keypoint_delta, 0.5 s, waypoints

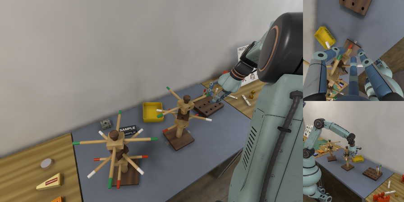R 313 461 527, -24 96 16, 43 25 -87, 30, tips 0 -32 146, 14 13 156, -15 9 156. Base. Head -29 42. Camera 730, 0 67 74, 100 0 0

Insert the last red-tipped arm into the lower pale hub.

R517481514525502509528501520t500501500i500500500m500500500 B500500500 E501500
